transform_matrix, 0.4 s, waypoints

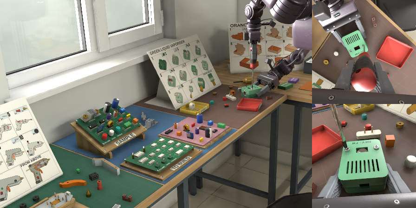R 454 -67 758, 20 87 -45, 97 -23 -1, 66. L 435 -35 953, -1 0 -100, -73 68 1, 33. Base. Camera -827 1508 1478, 75 -56 -36, -62 -78 -6
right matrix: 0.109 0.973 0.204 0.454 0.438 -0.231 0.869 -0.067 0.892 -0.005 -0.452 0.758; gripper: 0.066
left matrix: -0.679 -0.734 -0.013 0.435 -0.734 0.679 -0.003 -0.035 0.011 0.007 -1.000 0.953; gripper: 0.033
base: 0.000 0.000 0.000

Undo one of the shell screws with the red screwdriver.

right matrix: 0.099 0.974 0.204 0.454 0.443 -0.227 0.867 -0.068 0.891 0.004 -0.454 0.757; gripper: 0.056
left matrix: -0.678 -0.735 -0.012 0.437 -0.735 0.678 -0.002 -0.033 0.009 0.008 -1.000 0.949; gripper: 0.023
